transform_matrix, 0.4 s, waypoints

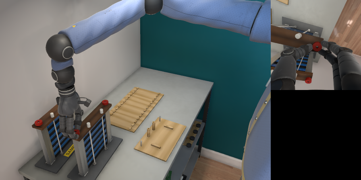R 792 108 274, 0 0 -100, -26 97 0, 20, tips 0 -21 176, 15 25 178, -15 18 178. Base. Camera 217 637 907, 41 -75 -52, -88 -47 -2
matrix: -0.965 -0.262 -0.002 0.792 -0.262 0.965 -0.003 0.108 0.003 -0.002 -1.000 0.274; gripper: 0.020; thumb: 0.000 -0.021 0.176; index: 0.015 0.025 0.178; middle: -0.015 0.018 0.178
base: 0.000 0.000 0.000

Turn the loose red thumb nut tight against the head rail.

matrix: -0.857 0.515 -0.011 0.788 0.515 0.857 0.001 0.108 0.010 -0.005 -1.000 0.276; gripper: 0.006; thumb: 0.000 -0.013 0.173; index: 0.015 0.021 0.177; middle: -0.015 0.013 0.176
